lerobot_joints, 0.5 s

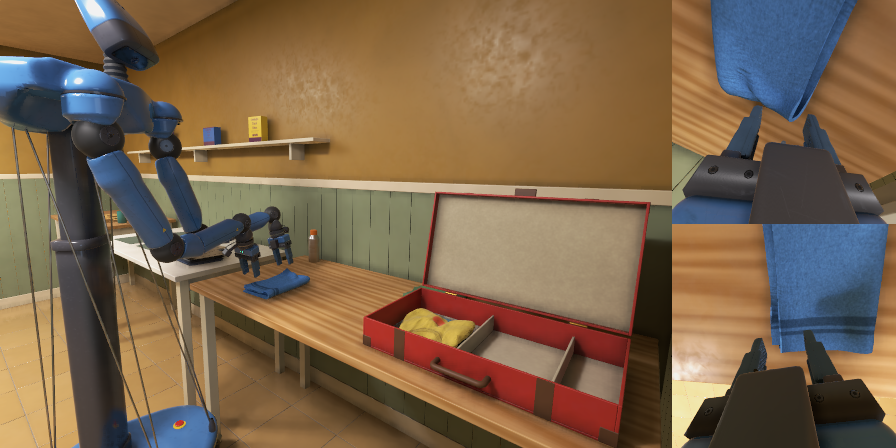R joints -55 22 81 3 -88 1, 378 238 881, 10 25 -96, 82 -57 -6, 51. L joints 25 10 98 7 -97 -148, 507 387 883, 23 -2 -97, -80 56 -21, 56. Torso joints 722. Base. Camera 614 -1194 1308, 8 98 -16, 100 -8 0
{"right_j1.pos": -55.3, "right_j2.pos": 21.5, "right_j3.pos": 81.4, "right_j4.pos": 3.4, "right_j5.pos": -87.9, "right_j6.pos": 0.8, "right_grip.pos": 54, "left_j1.pos": 25.2, "left_j2.pos": 10.3, "left_j3.pos": 98.1, "left_j4.pos": 6.9, "left_j5.pos": -96.5, "left_j6.pos": -147.7, "left_grip.pos": 60, "t1.pos": 721.6, "forward.pos": 0.0, "left.pos": 0.0, "turn_left.pos": 0.0}

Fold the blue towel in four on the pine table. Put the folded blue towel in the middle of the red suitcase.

{"right_j1.pos": -54.1, "right_j2.pos": 21.6, "right_j3.pos": 81.5, "right_j4.pos": 2.3, "right_j5.pos": -89.3, "right_j6.pos": -20.0, "right_grip.pos": 60, "left_j1.pos": 22.8, "left_j2.pos": 14.6, "left_j3.pos": 93.0, "left_j4.pos": 5.6, "left_j5.pos": -100.1, "left_j6.pos": -126.2, "left_grip.pos": 60, "t1.pos": 721.6, "forward.pos": 0.0, "left.pos": 0.0, "turn_left.pos": 0.0}
